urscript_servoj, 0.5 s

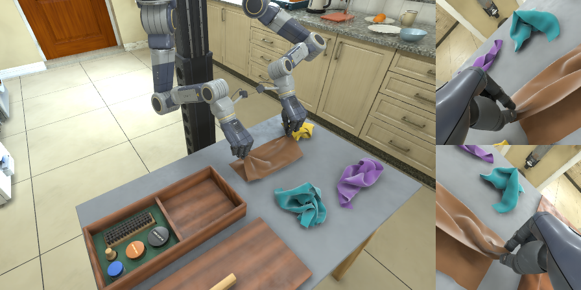R joints 38 10 -52 107 3 -76 8, 471 -136 85, 0 0 -100, 99 14 0, 0, tips 13 41 125, 17 52 126, 6 45 63, -10 42 56, -22 41 51. L joints 42 55 -101 104 20 -73 67, 471 83 87, 0 0 -100, -100 9 0, 0, tips 12 -40 125, 16 -53 126, 6 -45 63, -10 -43 56, -22 -42 51. Torso joints 634. Base. Camera 954 -519 654, -65 39 -65, 53 85 -3
servoj([0.6644, 0.1778, -0.9054, 1.8664, 0.0568, -1.3312, 0.1472]) # right
rq_move(255) # right
set_thumb([0.013, 0.041, 0.125]) # right
set_index([0.017, 0.052, 0.126]) # right
set_middle([0.006, 0.045, 0.063]) # right
set_ring([-0.010, 0.042, 0.056]) # right
set_little([-0.022, 0.041, 0.051]) # right
servoj([0.7257, 0.9627, -1.7692, 1.8236, 0.3413, -1.2676, 1.1732]) # left
rq_move(255) # left
set_thumb([0.012, -0.040, 0.125]) # left
set_index([0.016, -0.053, 0.126]) # left
set_middle([0.006, -0.045, 0.063]) # left
set_ring([-0.010, -0.043, 0.056]) # left
set_little([-0.022, -0.042, 0.051]) # left
set_torso([0.634])
set_base([0.000, 0.000, 0.0000])

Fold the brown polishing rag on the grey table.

servoj([0.7219, -0.0107, -0.8883, 1.8931, -0.0243, -1.2407, 0.0260]) # right
set_thumb([0.017, 0.061, 0.117]) # right
set_index([0.020, 0.034, 0.118]) # right
set_middle([0.006, 0.044, 0.063]) # right
set_little([-0.021, 0.041, 0.051]) # right
servoj([0.7900, 0.9089, -1.8907, 1.8515, 0.2400, -1.2431, 1.2324]) # left
set_thumb([0.017, -0.060, 0.117]) # left
set_index([0.020, -0.032, 0.118]) # left
set_middle([0.006, -0.044, 0.063]) # left
set_ring([-0.010, -0.043, 0.055]) # left
set_little([-0.021, -0.041, 0.051]) # left
